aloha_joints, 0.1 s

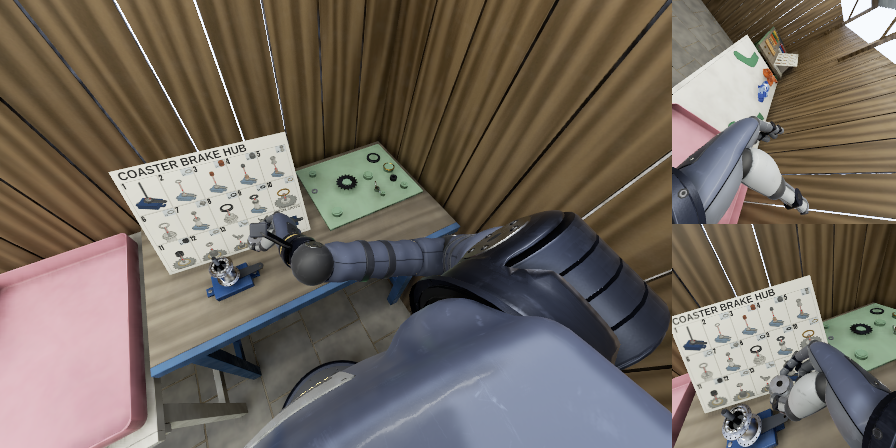R joints 16 34 -54 131 -18 -80 123, 472 -82 1021, 53 55 -64, 73 -68 1, 16, tips 16 25 124, 16 68 125, 6 45 63, -10 43 56, -22 42 51. L joints 28 16 24 143 -5 -95 114, 477 443 1339, 100 1 7, -2 -92 40, 96, tips 15 12 123, 21 -106 124, 4 -106 125, -13 -107 122, -28 -104 102. Torso joints 818. Base. Head -36 55. Camera 109 -43 1519, 47 -34 -82, -59 -80 0
[0.482, 0.279, 0.427, 2.492, -0.093, -1.660, 1.986, 1.00, 0.015, 0.012, 0.123, 0.021, -0.106, 0.124, 0.004, -0.106, 0.125, -0.013, -0.107, 0.122, -0.028, -0.104, 0.102, 0.282, 0.592, -0.942, 2.293, -0.312, -1.394, 2.153, 0.17, 0.016, 0.025, 0.124, 0.016, 0.068, 0.125, 0.006, 0.045, 0.063, -0.010, 0.043, 0.056, -0.022, 0.042, 0.051, 0.818, 0.000, 0.000, 0.000, -0.636, 0.953]

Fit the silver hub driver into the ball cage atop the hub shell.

[0.487, 0.281, 0.426, 2.491, -0.092, -1.665, 1.985, 1.00, 0.015, 0.012, 0.123, 0.021, -0.106, 0.124, 0.004, -0.106, 0.125, -0.013, -0.107, 0.122, -0.028, -0.104, 0.102, 0.378, 0.487, -0.980, 2.222, -0.252, -1.380, 2.080, 0.02, 0.018, 0.045, 0.118, 0.018, 0.049, 0.119, 0.006, 0.044, 0.064, -0.010, 0.043, 0.056, -0.022, 0.042, 0.051, 0.816, 0.000, 0.000, 0.000, -0.634, 0.954]
